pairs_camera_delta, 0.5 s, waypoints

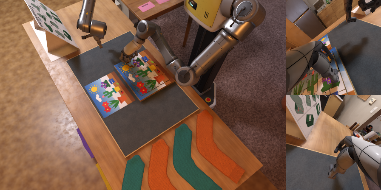R -268 -323 1304, 0 50 87, -26 -84 48, 29, tips 15 19 122, 16 82 123, 7 47 80, -11 43 71. L -83 -216 1281, -1 48 88, 81 -51 29, 26, tips 15 -21 123, 17 -78 124, 7 -49 69, -11 -46 61. Base. Camera 1896, 0 -49 -87

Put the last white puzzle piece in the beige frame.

R: position x=+0 y=+0 z=+1 rotation rx=+0.1 ry=+0.3 rz=+0.7 grip=+1 thumb thumb_x=+0 thumb_y=+1 thumb_z=+1 index index_x=+0 index_y=+0 index_z=+0 middle middle_x=+0 middle_y=+0 middle_z=+0 ring ring_x=+0 ring_y=+0 ring_z=+0 | L: position x=+0 y=+4 z=+7 rotation rx=-0.7 ry=+0.1 rz=+0.0 grip=-15 thumb thumb_x=+1 thumb_y=-13 thumb_z=-3 index index_x=+2 index_y=+13 index_z=-5 middle middle_x=+0 middle_y=+0 middle_z=+0 ring ring_x=+0 ring_y=+0 ring_z=+0 | base forward=+0 left=+0 turn_left=+0.0
